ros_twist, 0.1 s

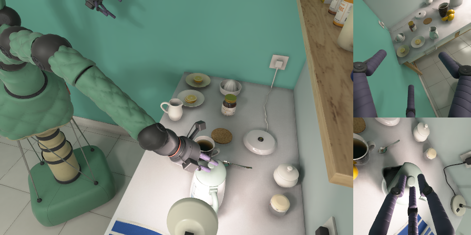R 499 -822 211, 69 -22 -69, 47 -59 66, 27. L 500 32 417, 52 -70 -50, -79 -61 2, 102. Camera 169 -1190 869, 35 64 -69, 88 -48 1

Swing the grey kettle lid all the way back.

right_twist: {linear: {x: -0.008, y: -0.027, z: 0.022}, angular: {x: 0.34, y: -0.34, z: -0.19}}
right_gripper: {position: 0.026}
left_twist: {linear: {x: 0.000, y: 0.000, z: 0.000}, angular: {x: 0.00, y: 0.00, z: 0.00}}
left_gripper: {position: 0.102}
